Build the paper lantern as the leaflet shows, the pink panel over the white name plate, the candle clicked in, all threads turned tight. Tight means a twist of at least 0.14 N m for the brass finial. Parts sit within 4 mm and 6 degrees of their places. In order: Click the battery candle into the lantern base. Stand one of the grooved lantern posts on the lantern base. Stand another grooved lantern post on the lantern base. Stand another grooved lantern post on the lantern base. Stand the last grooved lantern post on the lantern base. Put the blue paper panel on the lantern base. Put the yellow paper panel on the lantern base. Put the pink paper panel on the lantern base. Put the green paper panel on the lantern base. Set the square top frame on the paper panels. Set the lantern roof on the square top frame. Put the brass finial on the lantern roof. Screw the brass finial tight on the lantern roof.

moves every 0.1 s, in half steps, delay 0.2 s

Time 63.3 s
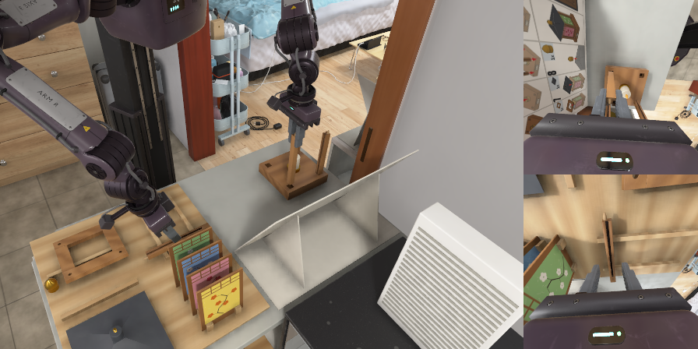C542 R455687400528594520442500582040e380574407 L530656454500600500443500582016e522563525

L502508506
L502508506
L500508506
L500508504
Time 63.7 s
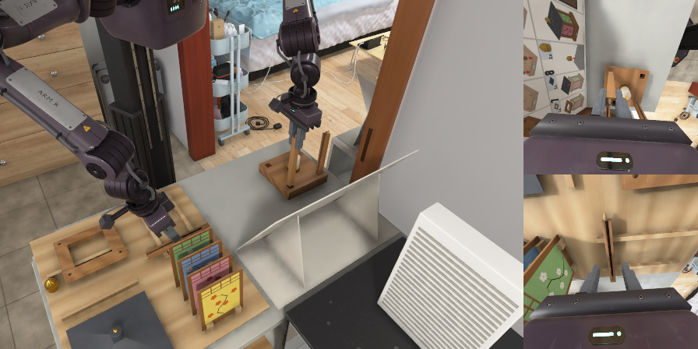C542 R455687400528594520442500582040e380574407 L531658454499600500442500582016e522564525

L500508504
L498510505
L498510505
L499508503
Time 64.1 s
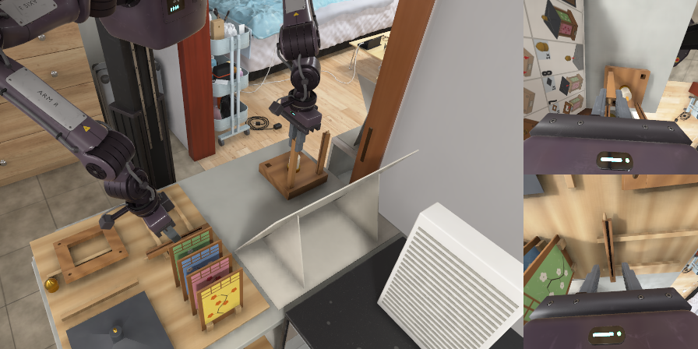C542 R455687400528594520442500582040e380574407 L531661454499600500442500582016e522565525

L499508503
L498510505498500501500
L498510505
L499508503
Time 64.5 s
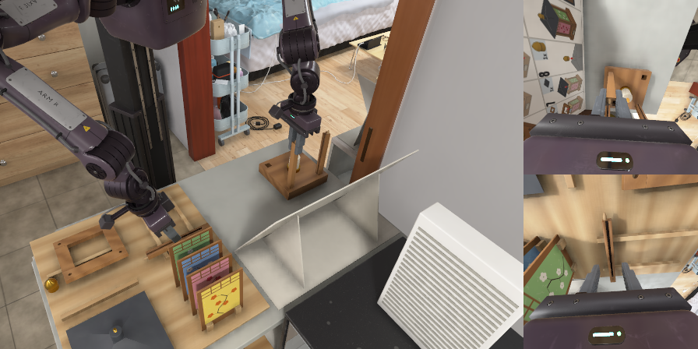C542 R455687400528594520442500582040e380574407 L531663454499600500442500582016e522567524

L499508503
L497508503
L497506503
L499504503
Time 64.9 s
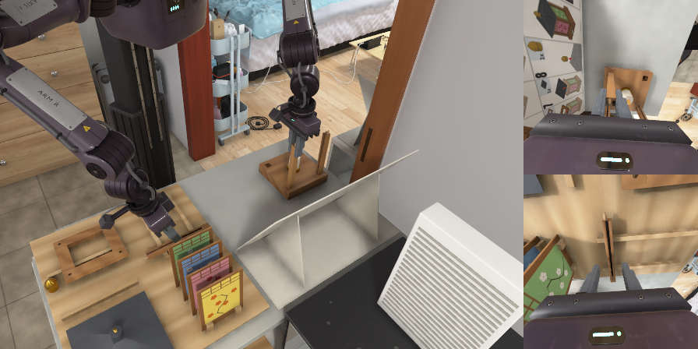C542 R455687400528594520442500582040e380574407 L531666455499600499442500582016e522568524

hold
hold
L499498503
hold
hold
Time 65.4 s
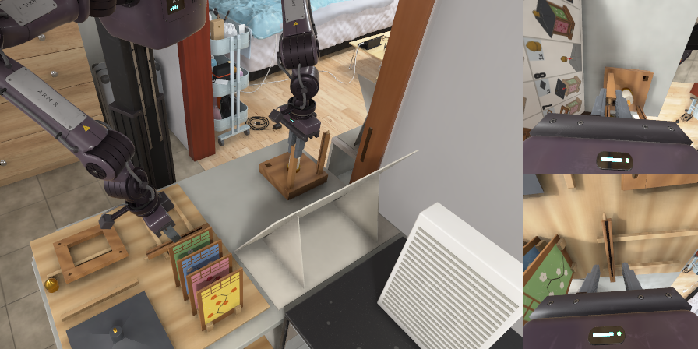C542 R455687400528594520442500582040e381574407 L531666455499600499442500582016e522569524

hold
R500506506 L497500503498500501520
R503516507 L497502503500500500500
R508528510
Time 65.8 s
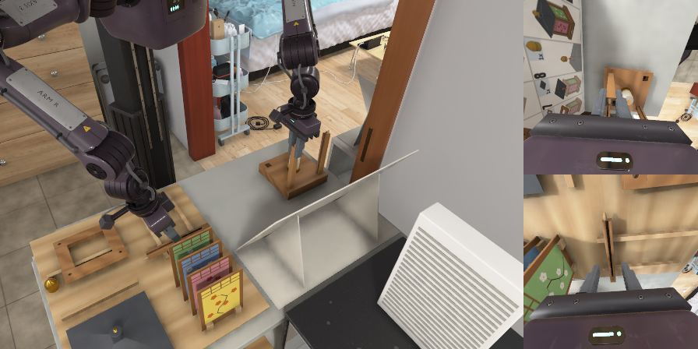C542 R455687400528594520442500582040e381574407 L531666455499600500442500582016e522569524

R511536511
R512538510
R511536511499500498460
R508526510
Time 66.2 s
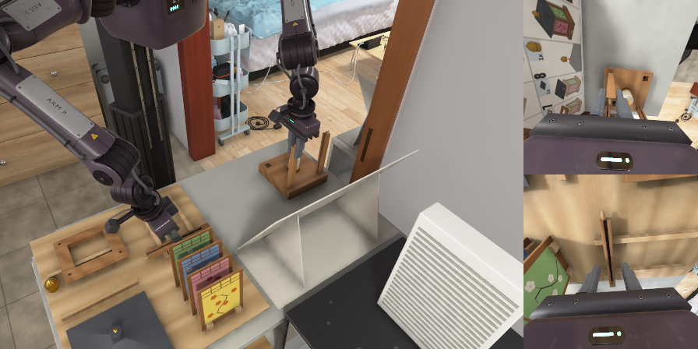C542 R457693401528594520442500581040e385576405 L531666454499600500442500582026e522569524

R503516507
R501506504
hold
R499498503
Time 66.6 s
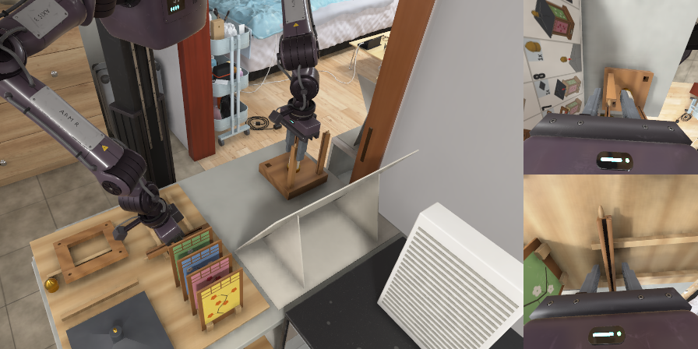C542 R459700403529594520442500581040e389579404 L531667454499600500442500582036e522569524

hold
hold
hold
R499488503500502500500 L498488505
R501476504 L497476503500502500500
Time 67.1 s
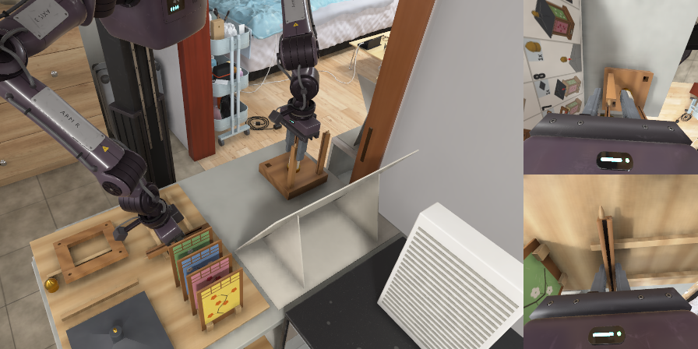C542 R459700403529594520442501581015e389579404 L531666454499600500442500582036e522569524

R504466511507508502500 L494458500500506500500
R510462520514518503500 L485444495500514500505
R516460530521530505500 L472432487500528500500
R523462543528542506500 L454424481500540500500
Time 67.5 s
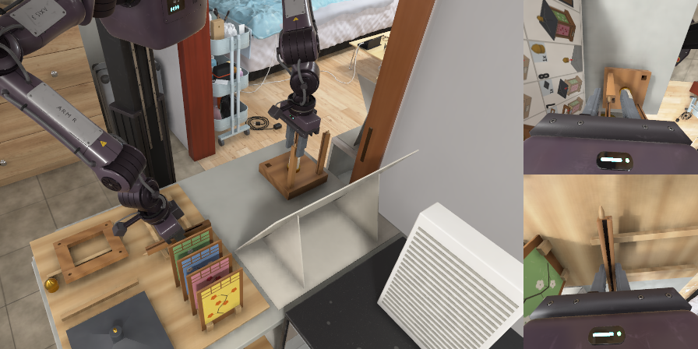C542 R460696404529593521445498583015e387578405 L530661454499600500444500583036e522566524

R529470549536550510500 L437422481499554498500
R531476554543556512500 L423426488499564498500
R533478558544558515500 L416434508500570500500
R533478560546556519500 L414446528500570500500e489446511
